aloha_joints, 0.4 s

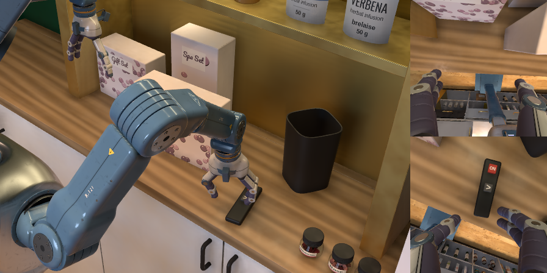R joints 165 24 114 -31 -42 75, 510 -308 1111, 18 2 -98, 47 -88 7, 66, tips 0 -42 145, 12 41 146, -12 41 146. L joints 161 0 81 0 -80 90, 547 225 1268, 0 0 -100, 0 -100 0, 126, tips 0 75 145, 12 -74 147, -12 -74 147. Torso joints 777. Camera -300 -876 2001, 63 51 -59, 64 -77 2
[2.818, 0.001, 1.413, 0.000, -1.389, 1.571, 1.00, 0.000, 0.075, 0.145, 0.012, -0.074, 0.147, -0.012, -0.074, 0.147, 2.888, 0.412, 1.996, -0.534, -0.730, 1.306, 0.52, 0.000, -0.042, 0.145, 0.012, 0.041, 0.146, -0.012, 0.041, 0.146, 0.777]

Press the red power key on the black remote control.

[2.818, 0.002, 1.413, -0.001, -1.388, 1.570, 1.00, 0.000, 0.075, 0.145, 0.012, -0.074, 0.147, -0.012, -0.074, 0.147, 2.885, 0.475, 2.023, -0.671, -0.702, 1.617, 0.52, 0.000, -0.042, 0.145, 0.012, 0.041, 0.146, -0.012, 0.041, 0.146, 0.777]
